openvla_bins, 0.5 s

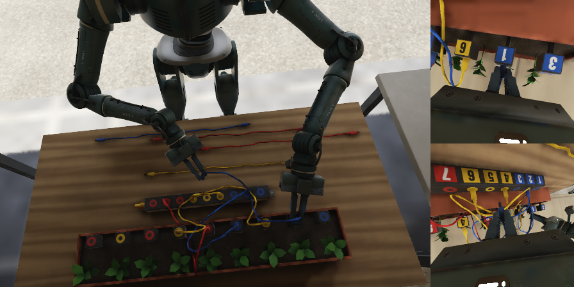R -46 99 812, 55 82 17, 79 -57 21, 11. L 232 206 724, -9 99 12, 99 10 -9, 11. Base. Camera 1729, -4 -40 -92

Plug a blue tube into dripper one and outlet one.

128 128 128 128 128 128 0 127 125 121 124 127 128 0 128 128 128
